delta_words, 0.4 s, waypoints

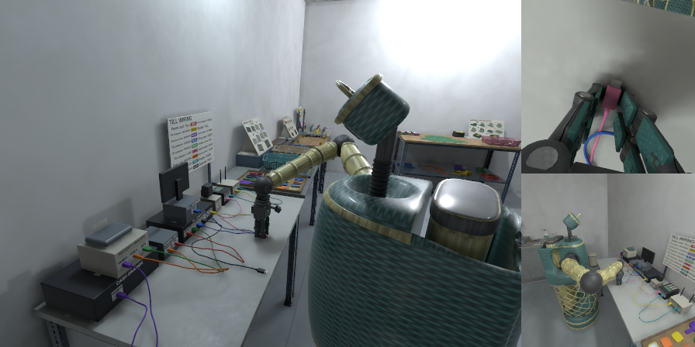R 21 655 1118, 0 100 0, -40 0 -92, 27. Base. Camera 1474, 1 31 95, 100 -2 0

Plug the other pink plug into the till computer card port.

R left 4 down 5 away 2 close 27 B500500500
